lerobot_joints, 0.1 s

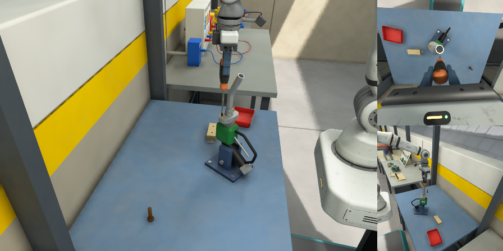R joints 4 6 108 0 66 164, 494 -32 397, 0 0 -100, -20 98 0, 33. Torso joints 511. Base. Camera 383 816 744, 22 -81 -55, -97 -26 0
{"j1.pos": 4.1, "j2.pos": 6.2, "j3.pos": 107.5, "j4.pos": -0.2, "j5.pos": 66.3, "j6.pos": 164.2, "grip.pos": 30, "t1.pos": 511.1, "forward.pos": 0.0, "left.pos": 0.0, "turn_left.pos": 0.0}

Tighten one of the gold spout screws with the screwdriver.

{"j1.pos": 4.1, "j2.pos": 6.0, "j3.pos": 107.0, "j4.pos": -0.2, "j5.pos": 67.0, "j6.pos": 151.7, "grip.pos": 21, "t1.pos": 511.1, "forward.pos": 0.2, "left.pos": 0.0, "turn_left.pos": 0.0}
